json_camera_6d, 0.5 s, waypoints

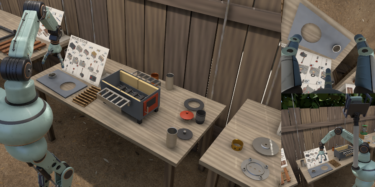R -620 -231 2095, -16 80 57, -79 -46 41, 142, tips 0 -82 146, 71 41 147, -71 41 147. Base. Camera 1902, 0 -81 -58
{"arm": {"position": [-0.620, -0.231, 2.095], "rotation": [-0.592, 0.385, -0.708, -0.789, -0.455, 0.412], "gripper": 0.142, "thumb": [0.000, -0.082, 0.146], "index": [0.071, 0.041, 0.147], "middle": [-0.071, 0.041, 0.147]}, "base": [0.000, 0.000, 0.000]}

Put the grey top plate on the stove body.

{"arm": {"position": [-0.661, -0.127, 2.202], "rotation": [-0.168, 0.478, -0.862, -0.969, -0.241, 0.056], "gripper": 0.142, "thumb": [0.000, -0.082, 0.147], "index": [0.071, 0.041, 0.147], "middle": [-0.071, 0.041, 0.147]}, "base": [0.000, 0.000, 0.000]}
